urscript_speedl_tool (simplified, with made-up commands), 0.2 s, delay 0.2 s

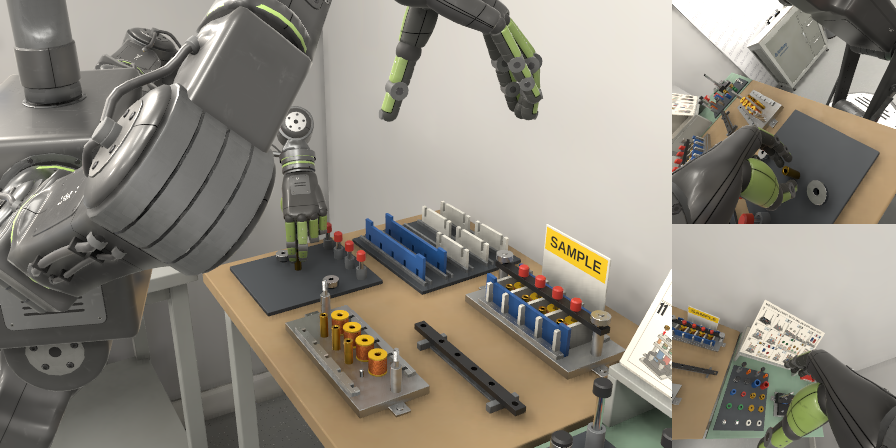R 100 208 679, 0 100 0, 99 0 11, 96, tips 15 -12 123, 21 106 124, 4 106 125, -13 107 122, -28 104 102. L -90 646 1252, 0 100 0, -13 0 99, 25, tips 15 -27 124, 24 -67 126, 6 -67 125, -10 -40 66, -21 -39 60. Base. Camera 1542, -1 43 90, 100 3 0

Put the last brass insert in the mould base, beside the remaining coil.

right: speedl(in_tool([0.000, 0.000, 0.000, 0.00, 0.00, 0.00]), a=5)
right: rq_move(0)
right: set_thumb([0.000, 0.000, 0.000])
right: set_index([0.000, 0.000, 0.000])
right: set_middle([0.000, 0.000, 0.000])
right: set_ring([0.000, 0.000, 0.000])
right: set_little([0.000, 0.000, 0.000])
left: speedl(in_tool([0.000, 0.000, 0.000, 0.00, 0.00, 0.00]), a=5)
left: rq_move(226)
left: set_thumb([0.000, -0.011, 0.000])
left: set_index([0.000, 0.019, 0.001])
left: set_middle([0.000, 0.012, 0.000])
left: set_ring([0.000, 0.000, 0.000])
left: set_little([0.000, 0.000, 0.000])
set_base([0.000, 0.000, 0.00])
